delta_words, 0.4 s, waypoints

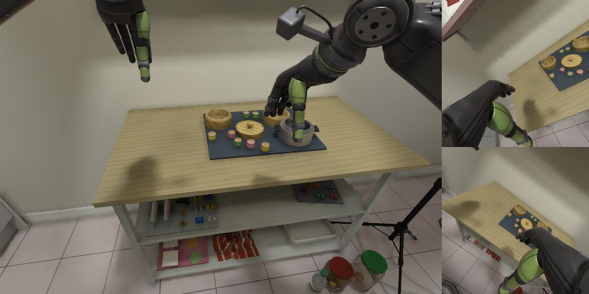R 124 224 376, -12 99 -12, -24 9 97, 96, tips 15 -12 123, 21 106 124, 4 106 125, -13 107 122, -28 104 102. L -150 129 435, 0 100 0, 26 0 -96, 96, tips 15 12 123, 21 -106 124, 4 -106 125, -13 -107 122, -28 -104 102. Base. Camera 517, 0 61 80, 100 0 0

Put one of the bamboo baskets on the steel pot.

R left 42 up 8 near 5 tipaway 6 ccw 1 tipright 7 L right 0 tipaway 0
